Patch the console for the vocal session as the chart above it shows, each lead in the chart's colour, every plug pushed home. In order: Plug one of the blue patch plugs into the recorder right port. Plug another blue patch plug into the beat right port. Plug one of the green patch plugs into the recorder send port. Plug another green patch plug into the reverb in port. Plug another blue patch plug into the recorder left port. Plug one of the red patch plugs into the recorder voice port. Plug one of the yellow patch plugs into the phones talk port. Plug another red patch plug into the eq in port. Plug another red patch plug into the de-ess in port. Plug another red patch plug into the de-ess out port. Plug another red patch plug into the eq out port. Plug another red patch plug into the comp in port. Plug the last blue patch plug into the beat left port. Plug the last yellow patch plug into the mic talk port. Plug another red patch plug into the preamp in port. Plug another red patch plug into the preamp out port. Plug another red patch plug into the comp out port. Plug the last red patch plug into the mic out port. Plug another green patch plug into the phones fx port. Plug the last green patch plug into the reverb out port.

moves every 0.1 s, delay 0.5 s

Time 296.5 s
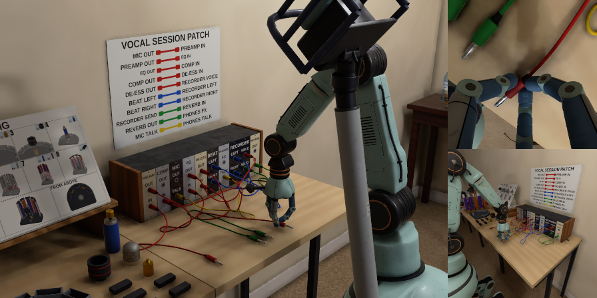C520 R539691614500600500537500593007t500485646i509507644m496507643e586564575

R461476504499453499500t501530479
R458480504499452499500t501528481i478478478m512477485
R456484503500453500500t501528481
R455488502500454501500
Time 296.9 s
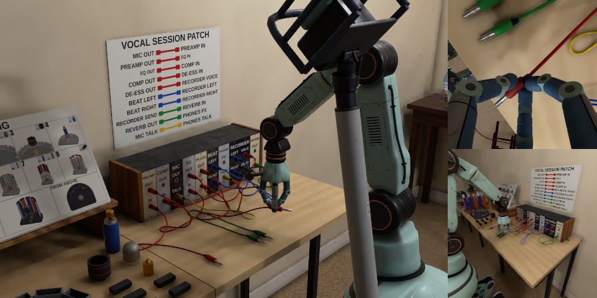C520 R533677615500600500494500600007t500485645i508507644m496507643e589563572

R454491502499453501500t501529480i480478478m511477485
R453494503499452500500
R454497503499454500500
R454499504499454501500t501529480i481478480m510477486
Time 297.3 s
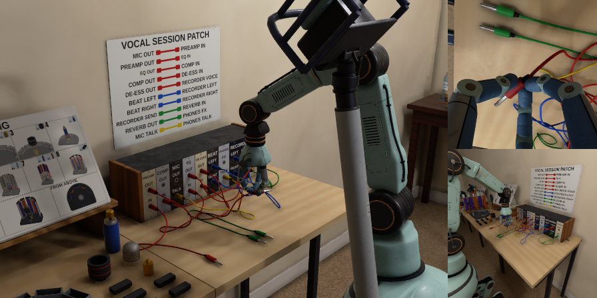C520 R516667617501600500430501571006t500485645i508507644m495507643e581566577

R453502505500453501500
R455505505500454501500
R458507507500456501500t501530479i483478481m509476486
R462509508500460501500
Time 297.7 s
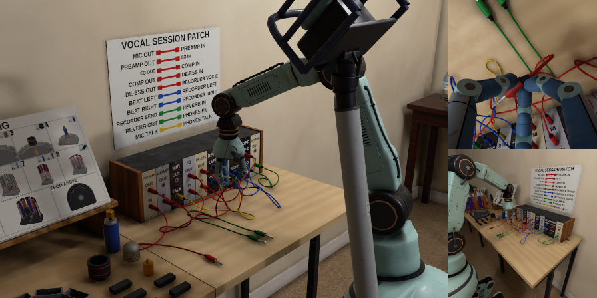C520 R496663618501600500400501508006t500485645i507506643m495506643e567572583

R469512509500468501500
R475513509500478501500
R482512509500489501500t501530479i484478482m508476487
R488510508500496500500t501528481i487478484m506478489
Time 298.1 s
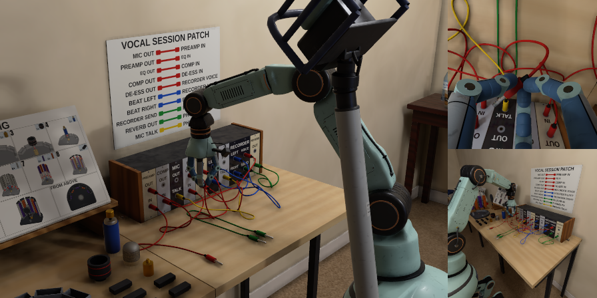C520 R476664620501600500418501442005t500485645i507506643m494506643e551582588

R492507506t501523486i493482490m501483494
R495505503t501523486
Rt501526484i493483491
Rt501528482m502484494
